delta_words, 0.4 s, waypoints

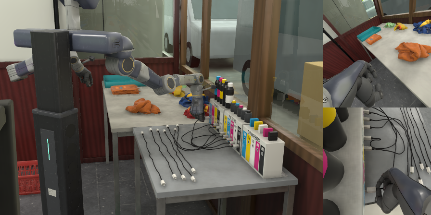R 243 655 2032, 35 85 39, -32 50 -81, 0, tips 12 40 106, 19 52 108, 6 46 62, -10 44 56, -22 42 50. L -423 498 2178, 26 97 -2, -7 0 -100, 7, tips 18 -31 106, 18 -63 108, 7 -44 74, -10 -40 66, -21 -40 59. Base. Camera 692, 0 28 96, 100 0 0

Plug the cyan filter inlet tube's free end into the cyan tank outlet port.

R right 7 up 7 tipright 1 open 1t510524481i506477480m500500499r500500500l500500500 L right 0 close 1t500501500i500500501m500500499r500500500l500500500 B500500500
